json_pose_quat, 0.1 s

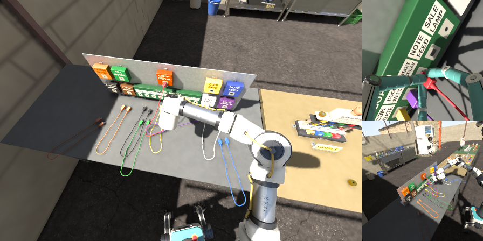R 869 -97 87, 72 -31 -63, -57 25 -78, 6, tips 0 1 195, 12 5 200, -13 7 199. Base. Camera 397 -13 752, 46 -8 -89, -18 -98 0
{"arm": {"position": [0.869, -0.097, 0.087], "rotation": [0.240, -0.496, 0.753, -0.361], "gripper": 0.006, "thumb": [0.000, 0.001, 0.195], "index": [0.012, 0.005, 0.200], "middle": [-0.013, 0.007, 0.199]}, "base": [0.000, 0.000, 0.000]}

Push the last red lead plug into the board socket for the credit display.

{"arm": {"position": [0.874, -0.100, 0.085], "rotation": [0.240, -0.494, 0.752, -0.363], "gripper": 0.000, "thumb": [0.000, 0.003, 0.194], "index": [-0.002, 0.000, 0.194], "middle": [0.000, 0.000, 0.194]}}
